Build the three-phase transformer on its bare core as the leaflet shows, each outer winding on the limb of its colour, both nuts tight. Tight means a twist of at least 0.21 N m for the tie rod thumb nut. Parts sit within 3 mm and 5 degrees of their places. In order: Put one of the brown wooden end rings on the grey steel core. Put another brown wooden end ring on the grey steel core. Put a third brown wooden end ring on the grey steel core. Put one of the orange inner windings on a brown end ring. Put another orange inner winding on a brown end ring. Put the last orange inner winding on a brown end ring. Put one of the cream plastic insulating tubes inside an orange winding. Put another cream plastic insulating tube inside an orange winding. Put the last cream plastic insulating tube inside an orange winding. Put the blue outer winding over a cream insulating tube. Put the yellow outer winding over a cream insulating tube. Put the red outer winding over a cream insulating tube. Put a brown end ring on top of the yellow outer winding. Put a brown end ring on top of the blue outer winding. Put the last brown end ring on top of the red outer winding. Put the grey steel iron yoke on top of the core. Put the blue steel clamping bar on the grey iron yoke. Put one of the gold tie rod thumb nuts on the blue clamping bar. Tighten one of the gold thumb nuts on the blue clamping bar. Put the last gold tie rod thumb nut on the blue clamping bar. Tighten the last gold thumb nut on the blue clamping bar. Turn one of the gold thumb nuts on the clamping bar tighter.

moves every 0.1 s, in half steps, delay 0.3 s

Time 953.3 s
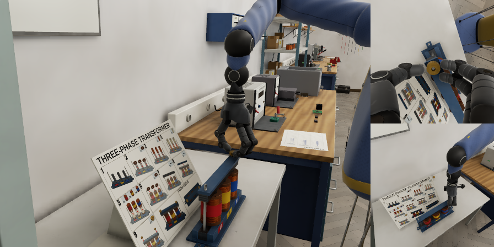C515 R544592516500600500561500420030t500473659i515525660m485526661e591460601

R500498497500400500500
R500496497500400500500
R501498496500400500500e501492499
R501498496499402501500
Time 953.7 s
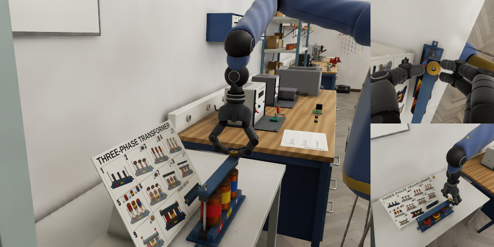C515 R544592516500600500599500488030t500473659i515525660m485526661e590457599

R500498494499402501500e503488497
R501496496500402500500
R501496496501400501500
R501498496500402500500e503492500
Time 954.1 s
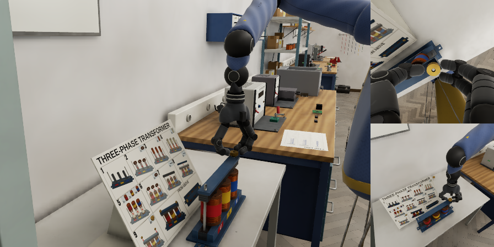C515 R544592516500600500582500557030t500473659i515525660m485526661e590455598

R503498497500400500500
R503498497499402501500e505486497
R503498497499400501500
R503496497500400500500
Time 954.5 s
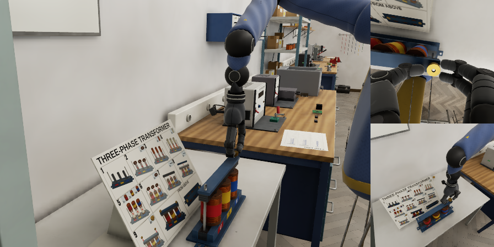C515 R544592515500600500524500597030t500473659i515525660m485526661e589452596

R503496497500400500500
R501498496500402500500e501488496
R501498496500430500500
R500498497500468500500
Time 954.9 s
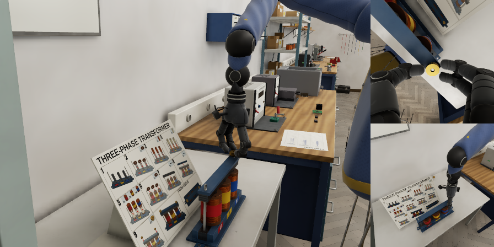C515 R544592515500600500454500589030t500473659i515525660m485526661e589449595

R501498499
hold
hold
hold
